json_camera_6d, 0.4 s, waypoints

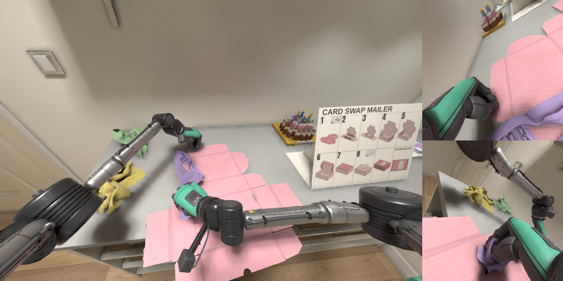R -93 213 457, -25 56 79, -72 -65 24, 0, tips 13 46 122, 22 50 126, 3 49 126, -12 47 121, -28 85 110. L -78 41 672, -1 75 66, -81 39 -44, 0, tips 13 -49 121, 21 -47 123, 4 -49 123, -13 -51 122, -28 -53 109. Base. Head -6 33. Camera 489, 1 -75 -66
{"right": {"position": [-0.093, 0.213, 0.457], "rotation": [-0.648, 0.508, -0.567, -0.720, -0.651, 0.239], "gripper": 0.000, "thumb": [0.013, 0.046, 0.122], "index": [0.022, 0.050, 0.126], "middle": [0.003, 0.049, 0.126], "ring": [-0.012, 0.047, 0.121], "little": [-0.028, 0.085, 0.110]}, "left": {"position": [-0.078, 0.041, 0.672], "rotation": [0.585, 0.541, -0.604, -0.811, 0.385, -0.441], "gripper": 0.000, "thumb": [0.013, -0.049, 0.121], "index": [0.021, -0.047, 0.123], "middle": [0.004, -0.049, 0.123], "ring": [-0.013, -0.051, 0.122], "little": [-0.028, -0.053, 0.109]}, "base": [0.000, 0.000, 0.000], "head": [-0.102, 0.579]}

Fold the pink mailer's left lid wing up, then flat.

{"right": {"position": [-0.094, 0.219, 0.453], "rotation": [-0.643, 0.500, -0.580, -0.724, -0.644, 0.247], "gripper": 0.000, "thumb": [0.021, 0.078, 0.101], "index": [0.018, 0.025, 0.112], "middle": [0.005, 0.035, 0.118], "ring": [-0.012, 0.048, 0.121], "little": [-0.027, 0.085, 0.110]}, "left": {"position": [-0.082, 0.054, 0.683], "rotation": [0.586, 0.542, -0.603, -0.810, 0.374, -0.451], "gripper": 0.000, "thumb": [0.021, -0.081, 0.100], "index": [0.019, -0.030, 0.114], "middle": [0.005, -0.040, 0.119], "ring": [-0.013, -0.052, 0.122], "little": [-0.028, -0.054, 0.109]}, "base": [0.000, 0.000, 0.000], "head": [-0.099, 0.579]}
